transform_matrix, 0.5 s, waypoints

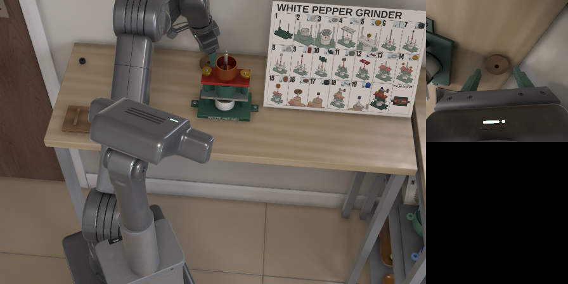R 561 -443 45, 0 -18 -98, 100 1 0, 73. Base. Camera -630 86 1372, 54 -25 -80, -41 -91 1
matrix: -0.010 1.000 0.000 0.561 0.984 0.010 -0.175 -0.443 -0.175 -0.001 -0.985 0.045; gripper: 0.073
base: 0.000 0.000 0.000

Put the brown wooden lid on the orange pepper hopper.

matrix: -0.019 1.000 0.001 0.562 0.984 0.019 -0.174 -0.444 -0.174 -0.002 -0.985 0.022
